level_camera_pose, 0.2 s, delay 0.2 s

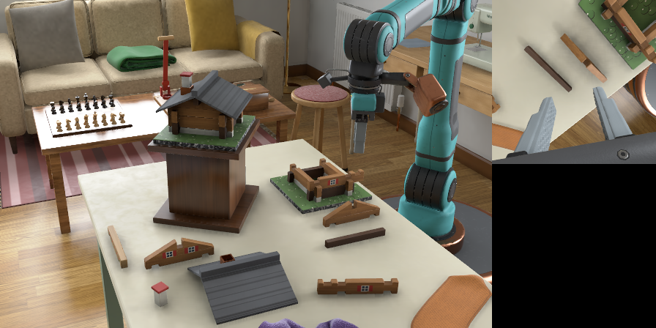R 249 501 1186, 0 100 0, 14 0 99, 44. Base. Camera 713, 0 42 91, 100 0 0
R562625546500600500514500599044 B500500500

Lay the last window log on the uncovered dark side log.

B531625420
